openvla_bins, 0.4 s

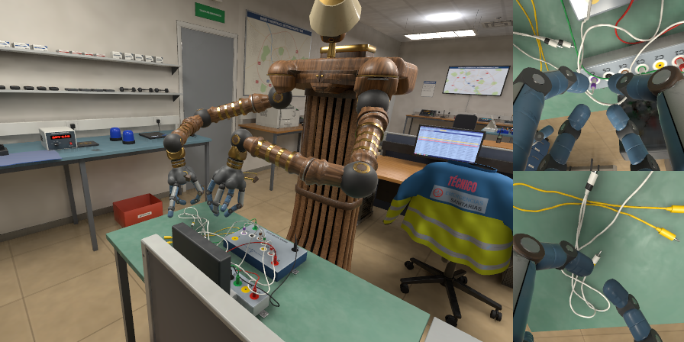R -306 150 1199, 16 95 25, -96 9 28, 23, tips 0 -21 163, 145 0 158, 0 21 163, -146 0 157. L -139 149 1021, -31 92 23, 91 36 -22, 37, tips 0 29 179, 28 0 179, 0 -28 179, -28 0 178. Base. Camera 661, 5 -95 -30

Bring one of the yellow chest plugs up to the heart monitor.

129 176 170 134 82 150 29 128 128 128 128 128 128 128 127 128 128 128 128 138 111 168 117 162 167 49 128 128 128 128 128 128 128 128 128 128 128 128 128 128 128
